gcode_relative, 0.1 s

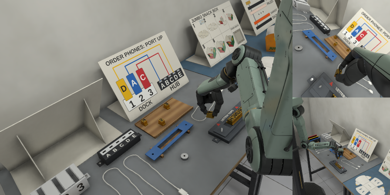R 325 -348 77, -6 1 -100, 99 -8 -6, 7, tips 19 37 149, 22 73 151, 8 54 76, -13 52 68. Base. Camera 115 357 660, 48 -68 -56, -86 -49 -14

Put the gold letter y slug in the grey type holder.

G91 G1 X-17.9 Y-2.1 Z-0.1 A-0.1 B0.4 C-3.7 S0.0
